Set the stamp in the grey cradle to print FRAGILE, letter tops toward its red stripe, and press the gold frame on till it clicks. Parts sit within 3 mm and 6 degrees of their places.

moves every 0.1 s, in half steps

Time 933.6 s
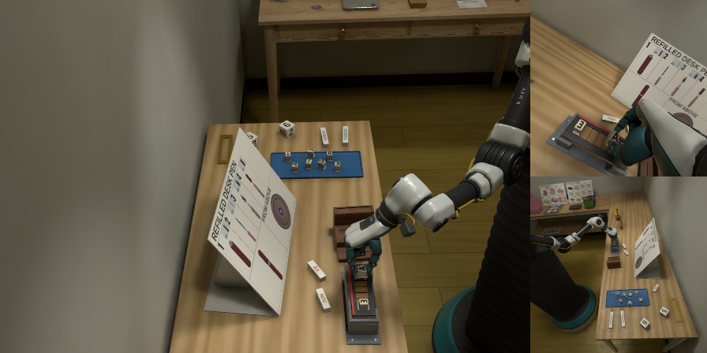C541 R537775487500598482400501503007t515530624i516559626m506545563r490543556l478542550e627742540

hold
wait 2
R504502502501502504500
R504508502503504506500
R506516500501502504500
R503520500
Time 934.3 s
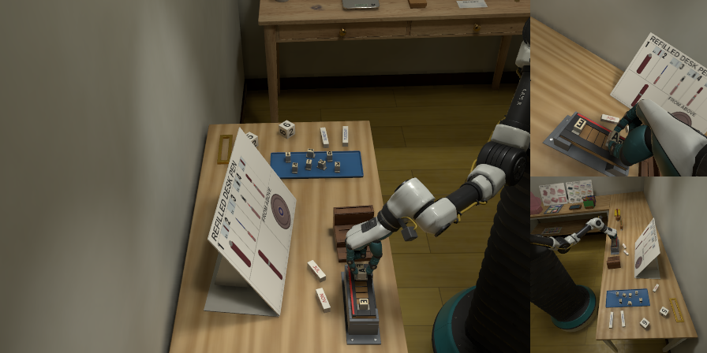C541 R537778487498599483400498504007t515530624i516559626m506545563r490543556l478542550e628743540

R503522500
R503516500
R503510500
R503504500
R503502500
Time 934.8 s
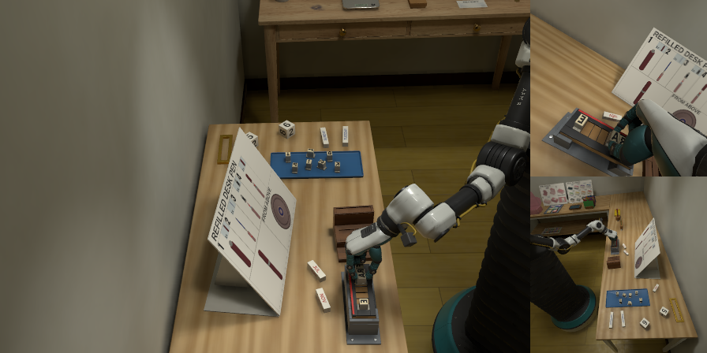C541 R537782487498599483400498504007t515530624i516559626m506545563r490543556l478542550e629743541

R503502500
R503502500
R503504500
hold
hold
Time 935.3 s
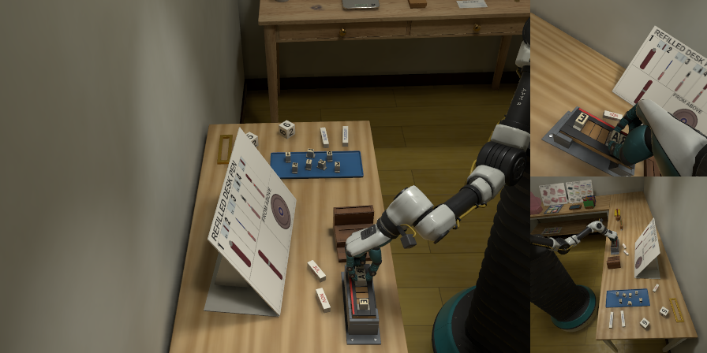C541 R537783487498599483400498504007t516530624i516560626m506545563r490543556l478542550e629744541

hold
Rt501509498i501491497
Rt500503499i500497499
Rt500499500i500501500
Rt500497500i500503500
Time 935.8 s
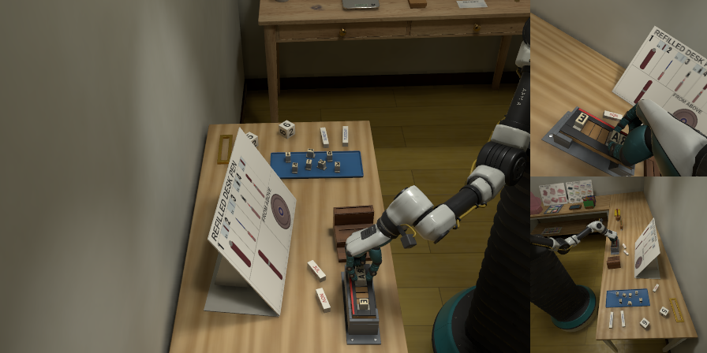C541 R537783487498599483400498504010t515528624i516561626m506545563r490543556l478542550e629744541

Rt500495500i500504500
hold
Rt500499500i500505500m500500502r500499502l500499501
Rt500502500m500499507r500498506l501498505
R503494500i500502499m500499505r500499504l500499504
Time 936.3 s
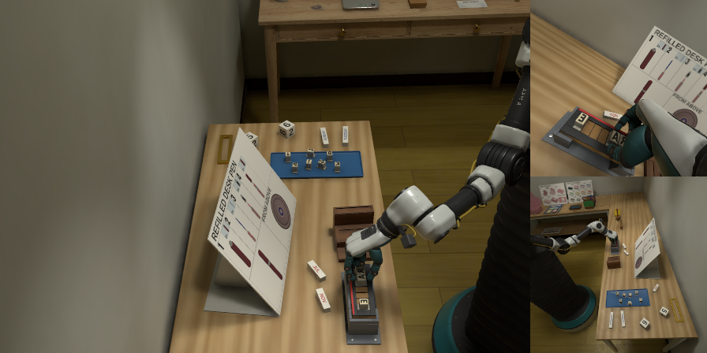C541 R537783487498599483400498504015t515526624i516567626m506544567r490542560l478540554e629744541

R503482500m500498505r500497504l501499505
R500466503500502500500i499499500m500500505r500498504l500500503
R488454514499510499500
R476450530497522497500t500496500i500504500m500501504l500500502
R456454555497532497500i500504500r500500502
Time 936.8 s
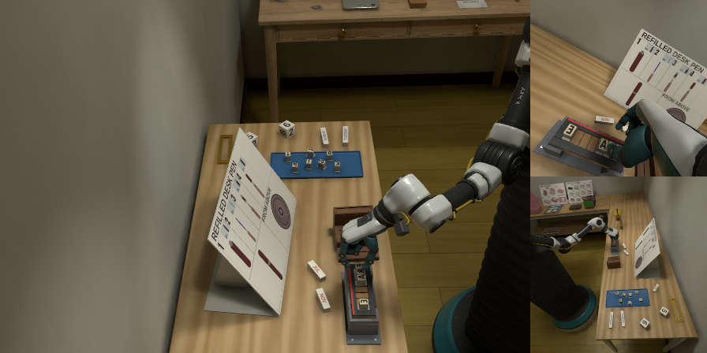C541 R534774491497598482401500514017t515524624i515569625m507543574r490540564l478540558e626742541

R443464576497538497500
R435478591496542496500r500501501
R439490596496542496500r500501501l501499501
R446498600497542497500
R452504603499540496500
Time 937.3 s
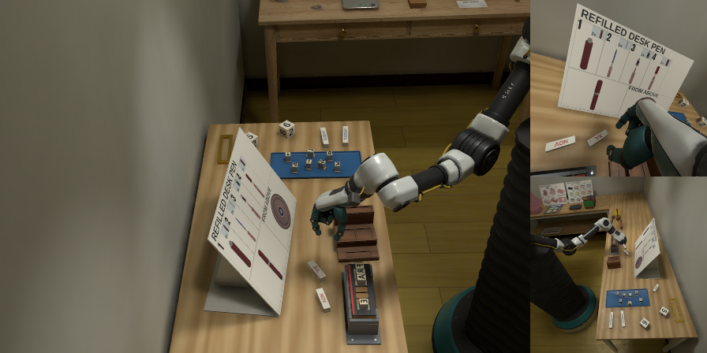C541 R518771515494598480412504548020t515523624i515571626m506543574r490540566l479539559e614740549

R460510606499540496500
R466512609500540497500
R474514612500538497500
R483514613500538497500
R488514616501538499500
